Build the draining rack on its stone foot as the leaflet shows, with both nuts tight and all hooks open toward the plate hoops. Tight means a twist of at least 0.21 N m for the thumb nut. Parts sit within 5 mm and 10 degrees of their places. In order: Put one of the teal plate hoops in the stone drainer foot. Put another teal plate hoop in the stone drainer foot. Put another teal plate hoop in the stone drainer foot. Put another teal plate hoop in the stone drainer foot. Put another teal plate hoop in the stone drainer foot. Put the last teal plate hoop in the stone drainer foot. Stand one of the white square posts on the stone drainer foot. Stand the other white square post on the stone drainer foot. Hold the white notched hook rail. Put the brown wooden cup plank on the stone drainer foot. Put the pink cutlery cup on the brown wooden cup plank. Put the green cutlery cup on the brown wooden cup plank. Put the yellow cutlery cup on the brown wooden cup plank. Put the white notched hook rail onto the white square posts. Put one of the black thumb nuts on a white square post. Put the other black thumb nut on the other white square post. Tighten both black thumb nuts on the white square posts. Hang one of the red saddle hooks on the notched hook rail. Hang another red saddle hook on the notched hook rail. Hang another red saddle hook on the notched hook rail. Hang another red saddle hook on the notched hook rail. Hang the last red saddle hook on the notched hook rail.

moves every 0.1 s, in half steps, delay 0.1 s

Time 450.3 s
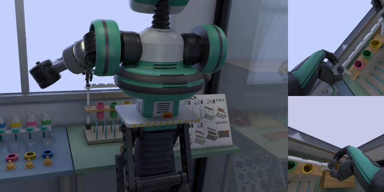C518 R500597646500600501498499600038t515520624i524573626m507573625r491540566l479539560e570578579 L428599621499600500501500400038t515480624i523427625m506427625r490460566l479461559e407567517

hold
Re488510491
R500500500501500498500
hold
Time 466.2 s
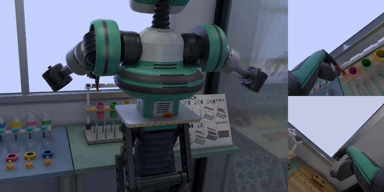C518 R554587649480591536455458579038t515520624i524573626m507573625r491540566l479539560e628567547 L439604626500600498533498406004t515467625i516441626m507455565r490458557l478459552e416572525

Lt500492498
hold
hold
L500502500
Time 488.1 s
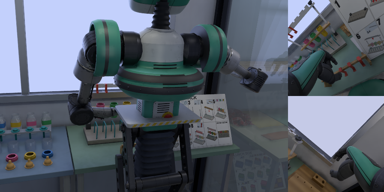C518 R554587649480591536455458579038t515520624i524573626m507573625r491540566l479539560e628567547 L512654567497600501534502406019t515477624i515430626m506456574r490460566l478461559e444600507

hold
hold
hold
hold
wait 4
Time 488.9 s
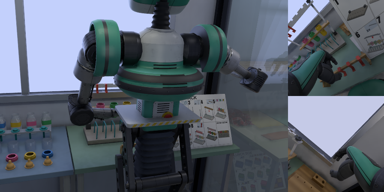C518 R554587649480591536455458579038t515520624i524573626m507573625r491540566l479539560e628567547 L512656567497600501534502406019t515477624i515430626m506456574r490460566l478461559e444600507

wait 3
L496504501500502500500
L493510502
L489518503498504501500
L489524503t500499500
L491526502500502500500
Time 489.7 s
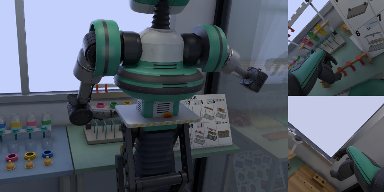C518 R554587649480591536455458579038t515520624i524573626m507573625r491540566l479539560e628567547 L510659567497600500532501405019t515477624i515430626m506456574r490460566l478461559e443600507

L496526499
L500520500
L502510501
hold
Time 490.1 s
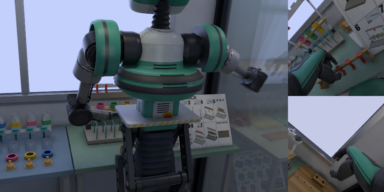C518 R554587649480591536455458579038t515520624i524573626m507573625r491540566l479539560e628567547 L509663567497600501531501405018t515476624i515430626m506456574r490460566l478461559e443600506

hold
Lt500498500i500504500
Lt500495500i500506500
Li500506500
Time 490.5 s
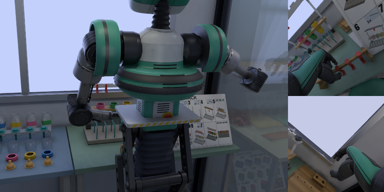C518 R554587649480591536455458579038t515520624i524573626m507573625r491540566l479539560e628567547 L509664567497600501531502405014t515474624i515433626m506456574r490460566l478461559e443600506

Lt500496500i500506500
Lt500496500i501506500
Lt500496500i501507500
Lt500496500i501507500
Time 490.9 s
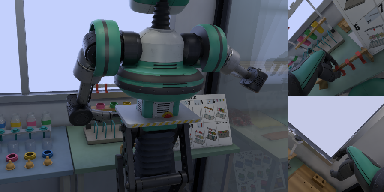C518 R554587649480591536455458579038t515520624i524573626m507573625r491540566l479539560e628567547 L509664567497600501531502405006t515469624i516440626m506456574r490460566l478461559e443600506

Lt500499500i500503499
Lt500495498i501507497m500500498r500499499l500500499
Lt500493498i501508497m500500497r500500497l501500497
Lt500492498i501509497m500500497
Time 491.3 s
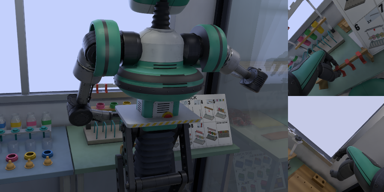C518 R554587649480591536455458579038t515520624i524573626m507573625r491540566l479539560e628567547 L509664567497600501531502405004t515469624i516442626m506456573r490460565l478461559e443600506

Lm500500497r500500497l501499497
Lm500500497r500500497
Lm500500497r500500497l500500498
Lm500500497r500500497l500500498
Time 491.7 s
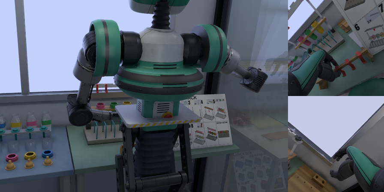C518 R554587649480591536455458579038t515520624i524573626m507573625r491540566l479539560e628567547 L509664567497600501531502405004t515468624i516442626m506456569r490460561l479460555e443600506

hold
L501494498m500500497r500499498l500499498
L501488498
L501476496e492496506
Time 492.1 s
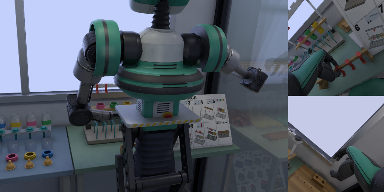C518 R554587649480591536455458579038t515520624i524573626m507573625r491540566l479539560e628567547 L509663567497600501531502405004t515468624i516442626m507456566r491459558l479459553e443600506

L502462494m500500499r499498499
L503450490
L501446490
L500456494
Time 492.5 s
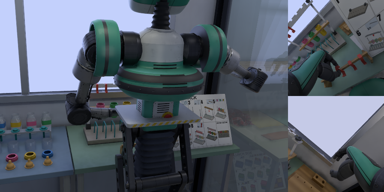C518 R554587649480591536455458579038t515520624i524573626m507573625r491540566l479539560e628567547 L510654566497600501531502405004t515468624i516442626m507456565r490458557l479459552e442600507

L501472496
L501486498
hold
hold
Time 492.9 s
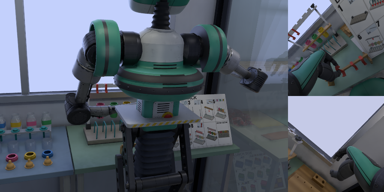C518 R554587649480591536455458579038t515520624i524573626m507573625r491540566l479539560e628567547 L510649565497600501531502405004t515468624i516442626m507456565r490458557l478459552e441600507

hold
L493492511
L486482523e488490515
L473466540
L462452558499500498500
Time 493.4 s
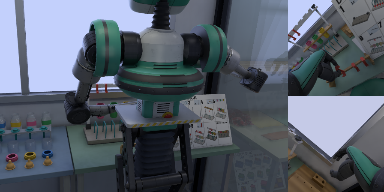C518 R554587649480591536455458579038t515520624i524573626m507573625r491540566l479539560e628567547 L508647568497600501531502405004t515468624i516442626m507456565r490458557l478459552e439598509

L452440572
L446434579e470470535
L445432581e473468538
L445432581e478468537
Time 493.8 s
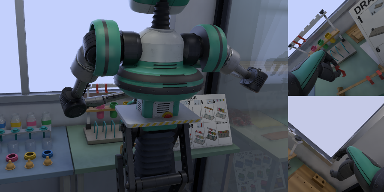C518 R554587649480591536455458579038t515520624i524573626m507573625r491540566l479539560e628567547 L499635581498600500532501405004t515468624i516442626m507456565r490458557l478459552e434594514

L445432581501498498500e480468536
L445430581e484466537
L445432581e488464538
L447432581
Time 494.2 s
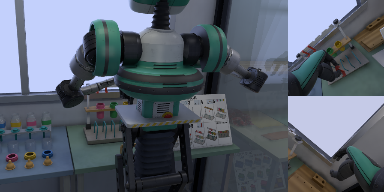C518 R554587649480591536455458579038t515520624i524573626m507573625r491540566l479539560e628567547 L487621598499600500533500405004t515468624i516442626m507456565r490458557l478459552e430587522

L447432583501500498500
L447432581
L445432581500498500500
L448434579500498500500
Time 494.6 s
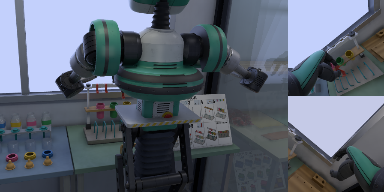C518 R554587649480591536455458579038t515520624i524573626m507573625r491540566l479539560e628567547 L475606616500600500533500406004t515468624i516442626m507456565r490458557l478459552e428579530

L454446571
L462464558501500498500
L473488538
L486506521
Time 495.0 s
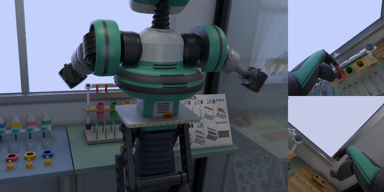C518 R554587649480591536455458579038t515520624i524573626m507573625r491540566l479539560e628567547 L464594632501600499534498406004t515468624i516442626m507456565r490458557l478459552e430570539

L495514509e498498501
L499514502
hold
hold
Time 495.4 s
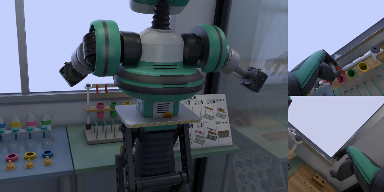C518 R554587649480591536455458579038t515520624i524573626m507573625r491540566l479539560e628567547 L463596634501600499534499406004t515468624i516442626m507456565r490458557l478459552e430570539

hold
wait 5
L500506500
L500510500502500499500t502492498i501508498
L499512502502502499500
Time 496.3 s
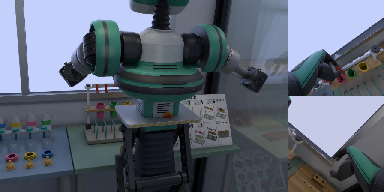C518 R554587649480591536455458579038t515520624i524573626m507573625r491540566l479539560e628567547 L463597634501600499534499406004t515468624i516442626m507456565r490458557l478459552e430570538

L499512504
L499512504
L499510502
L499512502
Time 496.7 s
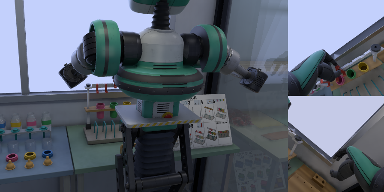C518 R554587649480591536455458579038t515520624i524573626m507573625r491540566l479539560e628567547 L462600634502600500533500406004t516468624i516442626m507456565r490458557l478459552e430571538

L500514500
L501512498
L501510498
hold
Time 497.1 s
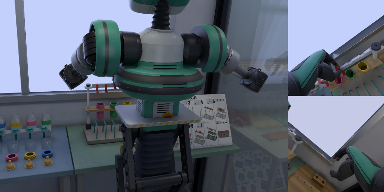C518 R554587649480591536455458579038t515520624i524573626m507573625r491540566l479539560e628567547 L462603634502600500533500406004t516468624i516442626m507456565r490458557l478459552e430573537

hold
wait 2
L500502500
L500504500
L501510498
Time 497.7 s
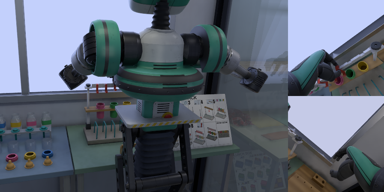C518 R554587649480591536455458579038t515520624i524573626m507573625r491540566l479539560e628567547 L462603634502600500533500406004t516468624i516442626m507456565r490458557l478459552e430573537

L501512498t500493498
L499510498
L498506499
L500502500
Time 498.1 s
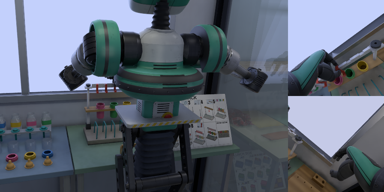C518 R554587649480591536455458579038t515520624i524573626m507573625r491540566l479539560e628567547 L462606634502600500533500406004t515468624i516442626m507456565r490458557l478459552e430574536

hold
hold
Lt500494498i501506498
Lt500498499i500502499
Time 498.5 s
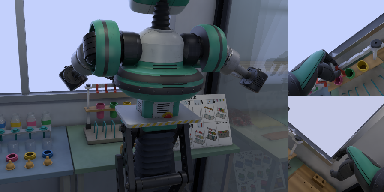C518 R554587649480591536455458579038t515520624i524573626m507573625r491540566l479539560e628567547 L463606634501600500533500406004t515468624i516442626m507456565r490458557l478459552e430574536

Lt500501500i500499500
Lt500501500i500499500
Lt500502500i500498500
Lt500502500i499498500
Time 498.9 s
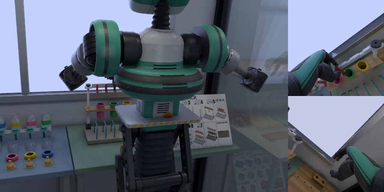C518 R554587649480591536455458579038t515520624i524573626m507573625r491540566l479539560e628567547 L463606634502600500533500406006t515470624i516441626m507456565r490458557l478459552e430574536

Lt500505500i499493500m500500501r500501501l500500501
Lt500507500i499490499m500499503r500500502
Lt501504500i500493499m500499504r500503504l500502505
Lt500501500m500499504r500501506
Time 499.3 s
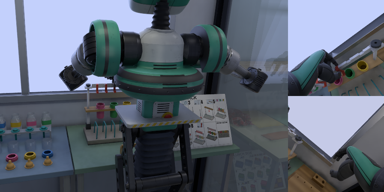C518 R554587649480591536455458579038t515520624i524573626m507573625r491540566l479539560e628567547 L463606634502600500533500406015t515475624i515434626m507455566r490458558l478459553e430574536

Lt500499500m500502505l500500503
Lm500502504r500499503l501500502
Lm499501504r500500502l501500502
hold
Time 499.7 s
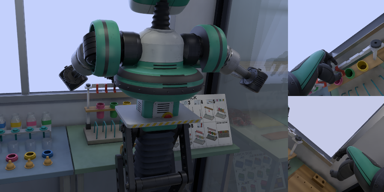C518 R554587649480591536455458579038t515520624i524573626m507573625r491540566l479539560e628567547 L463606634502600500533500406017t515476624i515431625m506457573r490459565l479461558e430574536

Ll500500501
Lr500500501
L500492500
L501482498
L506466491
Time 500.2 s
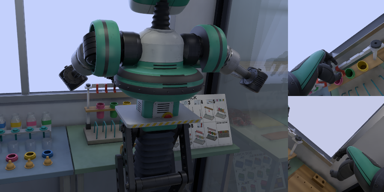C518 R554587649480591536455458579038t515520624i524573626m507573625r491540566l479539560e628567547 L463604634502600500533500406017t515475624i515431625m506457574r490460566l478461559e430573537

L515458481t500501500i500499500
L531460463
L546470446499500502500
L559494433e501514488
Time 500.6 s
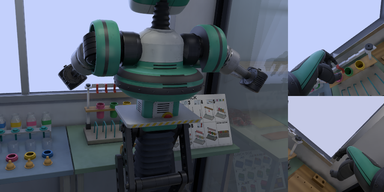C518 R554587649480591536455458579038t515520624i524573626m507573625r491540566l479539560e628567547 L468597629502600501533500406018t515476624i516430625m506456574r490459566l478461559e429573536

L567518427499500502500e505522483
L566542424e510532478
L565558426e515538475
L564566430e517540474
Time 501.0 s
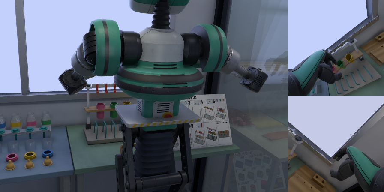C518 R554587649480591536455458579038t515520624i524573626m507573625r491540566l479539560e628567547 L483604612500600501533501406018t515476624i516430625m506456574r490459566l478461559e431580531

L562566432499498502500e521538475
L562568432e523536475
L564568430
L564568430
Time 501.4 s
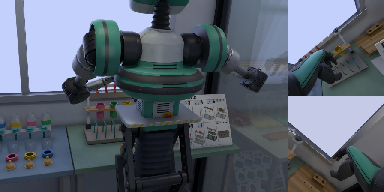C518 R554587649480591536455458579038t515520624i524573626m507573625r491540566l479539560e628567547 L495617599499600501534502406018t515476624i516430625m506456574r490459566l478461559e435586527

L562568432
L562568432499500502500
L562568432e537526477
L562568432e539524479
